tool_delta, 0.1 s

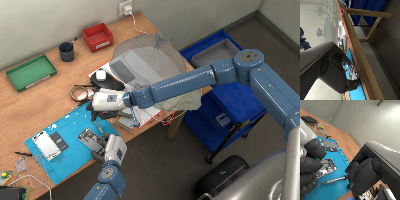R -88 1258 658, -35 94 2, -94 -35 5, 0, tips 30 62 114, 24 68 177, 9 62 106, -14 57 94, -31 55 85. L -50 1304 538, -59 66 46, -61 1 -79, 38, tips 20 -24 177, 21 -105 178, 9 -62 94, -14 -59 84, -30 -58 76. Camera 1323, 11 85 52, 99 -13 0

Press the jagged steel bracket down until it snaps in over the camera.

R500500500501501500500t500500500i500500500m500500500r500499501l500500500 L502501502500500500485t503495500i501505500m500500500r499500500l501500500
